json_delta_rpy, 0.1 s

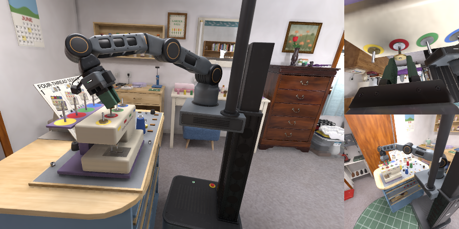R 371 473 251, -50 -8 -86, 17 -99 0, 25. Base. Camera 71 963 406, 18 -93 -33, -98 -20 5

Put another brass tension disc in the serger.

{"arm": {"position": {"x": -0.1, "y": 0.1, "z": -3.3}, "grip": 0.16}, "base": {"forward": 0.1, "left": -0.3, "turn_left": 0.0}}
